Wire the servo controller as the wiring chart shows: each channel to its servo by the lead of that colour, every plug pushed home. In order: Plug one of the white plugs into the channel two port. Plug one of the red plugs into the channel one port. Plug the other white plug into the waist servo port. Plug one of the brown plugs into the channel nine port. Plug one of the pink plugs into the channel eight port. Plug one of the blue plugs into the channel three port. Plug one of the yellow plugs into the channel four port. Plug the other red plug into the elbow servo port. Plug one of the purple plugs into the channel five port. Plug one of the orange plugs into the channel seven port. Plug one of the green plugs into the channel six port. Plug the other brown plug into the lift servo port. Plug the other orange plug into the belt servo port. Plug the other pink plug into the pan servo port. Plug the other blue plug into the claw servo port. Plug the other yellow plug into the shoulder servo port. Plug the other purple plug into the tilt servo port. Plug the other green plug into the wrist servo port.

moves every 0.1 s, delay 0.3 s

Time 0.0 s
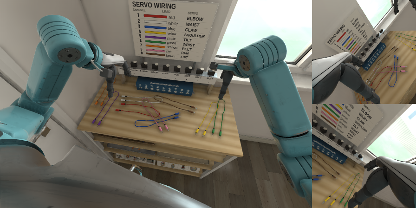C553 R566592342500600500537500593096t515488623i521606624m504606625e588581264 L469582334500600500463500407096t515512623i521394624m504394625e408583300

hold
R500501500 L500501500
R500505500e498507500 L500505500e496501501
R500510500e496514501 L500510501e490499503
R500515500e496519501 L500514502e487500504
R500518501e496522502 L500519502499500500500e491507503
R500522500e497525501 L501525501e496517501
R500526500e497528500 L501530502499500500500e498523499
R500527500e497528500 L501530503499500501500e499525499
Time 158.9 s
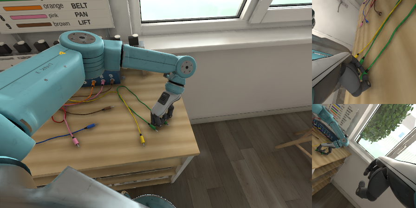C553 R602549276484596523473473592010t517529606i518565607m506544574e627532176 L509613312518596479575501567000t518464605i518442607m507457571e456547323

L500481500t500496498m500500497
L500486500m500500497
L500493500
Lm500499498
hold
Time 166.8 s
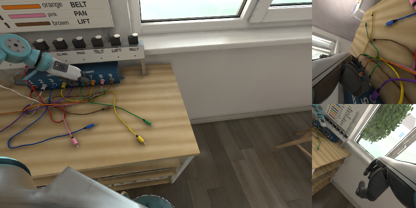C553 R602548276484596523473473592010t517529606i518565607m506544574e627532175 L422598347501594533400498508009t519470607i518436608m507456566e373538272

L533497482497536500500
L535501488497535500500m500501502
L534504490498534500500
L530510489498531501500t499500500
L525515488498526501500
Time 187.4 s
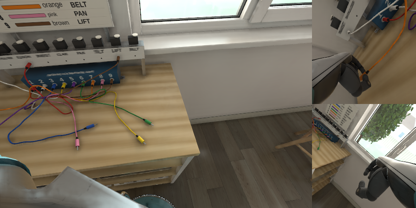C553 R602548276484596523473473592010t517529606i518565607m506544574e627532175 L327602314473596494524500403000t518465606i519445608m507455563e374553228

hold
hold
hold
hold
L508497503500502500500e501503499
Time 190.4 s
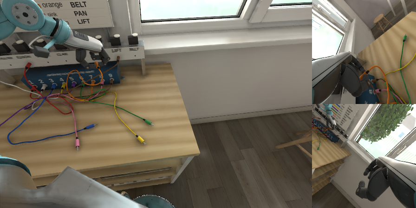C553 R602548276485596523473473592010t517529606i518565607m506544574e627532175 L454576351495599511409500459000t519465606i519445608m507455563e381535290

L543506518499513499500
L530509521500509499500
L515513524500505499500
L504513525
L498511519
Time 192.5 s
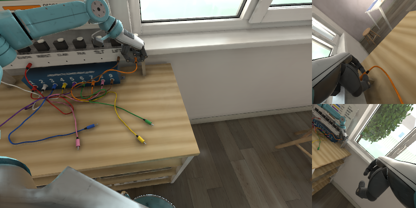C553 R602549276484596523473473592010t517529606i518565607m506544574e627532175 L480586371499600509401500486000t519465606i519444608m507455563e408536315

L499500502502500500500
hold
hold
L499498501507501501500t500486493i503515489
L498496502512502502500t501482490i504518486
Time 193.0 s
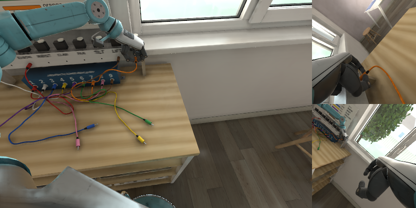C553 R602549276484596523473473592010t517529606i518565607m506544574e627532176 L480586372499599513401501487000t519465606i519444608m507455563e407536314

L498496503510502501500t501481489i504519485
L499497504505501500500t502480488i504520484
L499498506e500496500
L497497508502500500500
L497497509
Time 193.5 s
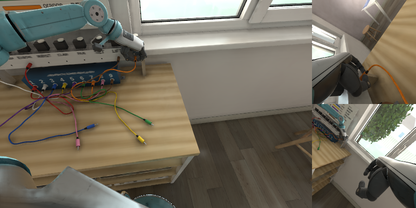C553 R602549276484596523473473592010t517529606i518565607m506544574e627532175 L479586373497597525401500489000t518465606i519445608m507455563e404536313

L496498509
L497499508
L497499507
L497499507
hold
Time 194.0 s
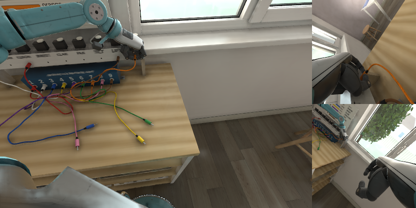C553 R602548276484596524473473592010t517529606i518565607m506544574e627532176 L478585375497597526400500490000t519464606i519444608m507455563e405534313

hold
L498499503500500500500t500490495i502512493
L500500500t499500500i500501500
L500500500t500501500i500499500
L499499500t500502500i500498500
L500495497500501500500i500498500
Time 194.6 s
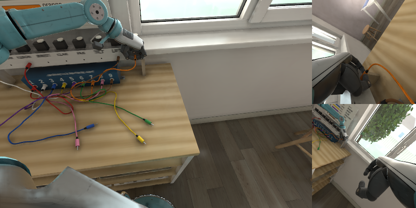C553 R602548276484596523473473592010t517529606i518565607m506544574e627532176 L479585375497597526400500490000t519465606i519444608m507455563e405534313

L501489491500504500500t500503500i500498499
L501485481500511500500t499505501i499493499m500501504
L502485472500518500500t499503500m500501506
L502491466500526500500
L502497463499532500500m499500506
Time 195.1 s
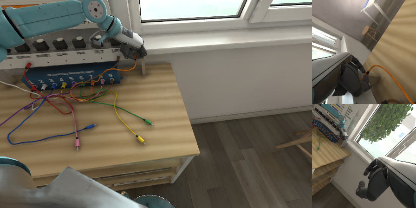C553 R602548276484596523473473592010t517529606i518565607m506544574e627532175 L479582373498597526400500493004t519467606i519442608m507455563e404534312

L502500462499534500500m499500506e500501500
L502501462499535500500
L501501465500535500500m500500502
L500503468500535500500m500500501
L499506472499535500500
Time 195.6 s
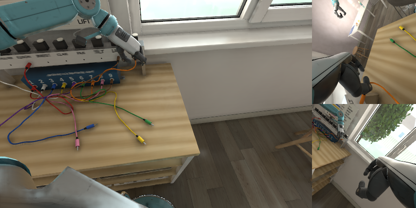C553 R602548276484596523473473592010t517529606i518565607m506544574e627532175 L481578353512596524411500545010t518470606i518435608m506456572e401534310

L497507475499535500500e512502508
L497508477499535500500e513501508
L497508477500535500500e515502509
L496508477500534501500e516503509
L496508478500534501500e516503508
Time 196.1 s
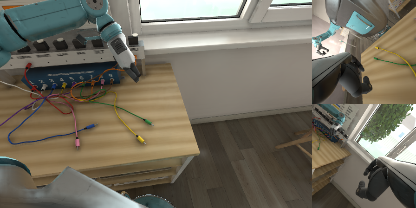C553 R602548276484596523473473592010t517529606i518565607m506544574e627532175 L481580337524596512456500590010t518470606i518435608m506457574e406536314

L496507479499534500500e515502507
L496507478499534500500
L496508478500534501500
L497508478500535500500
L497507478500535500500e516501506
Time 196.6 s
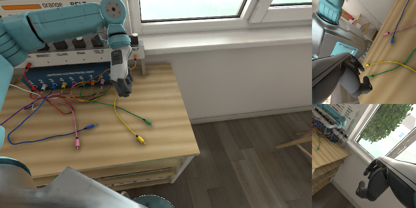C553 R602548276485596523473473592010t517529606i518565607m506544574e627532175 L479585325527596495518500598010t518470606i518435608m506457574e414538318

L496507479500534500500e516498506
L496507479500533500500e515493505
L497507478500534500500e517488505
L497506477500533500500e517487504
L497506477500530501500e517492504
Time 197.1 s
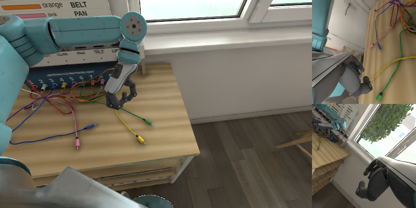C553 R602548276484596523473473592010t517529606i518565607m506544574e627532175 L476588312519596480574500568010t518470606i518435608m506456574e422537321

L498504481500522501500e514492503
L499503487499515500500e511490502
L500501494
L499500498500502500500
hold
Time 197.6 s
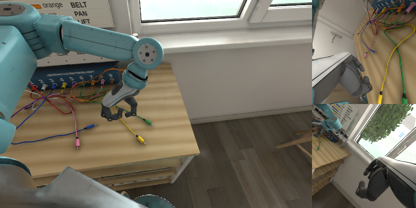C553 R602548276484596523473473592010t517529606i518565607m506544574e627532175 L475592301506596474597500522010t518470606i518435608m506456574e430532323

hold
B500501501
B498505511
B495512527
B491519544
